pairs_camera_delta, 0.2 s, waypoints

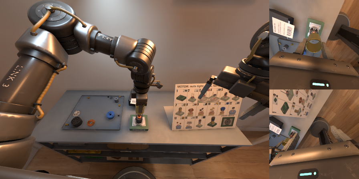R 299 52 312, 0 74 68, 70 48 -53, 110. L 30 90 484, 0 74 67, -1 67 -74, 49. Base. Camera 589, 0 -74 -67

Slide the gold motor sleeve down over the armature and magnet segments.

R: position x=+0 y=+0 z=+0 | L: position x=+0 y=+3 z=+3 rotation rx=+0.0 ry=+0.1 rz=+0.0 grip=-10 | base forward=+0 left=+0 turn_left=+0.0
